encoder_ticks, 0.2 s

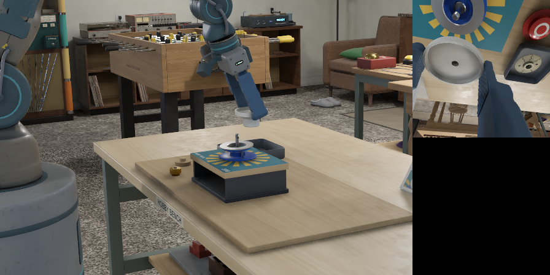R joints -2 18 116 6 26 1, 576 33 180, 34 6 -94, 5 100 8, 71. Torso joints 145. Camera -70 -1352 460, 36 91 -22, 93 -37 -4
2022,2250,3369,2114,2343,2065,71,145

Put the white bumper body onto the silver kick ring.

2039,2204,3428,2155,2341,1984,61,145
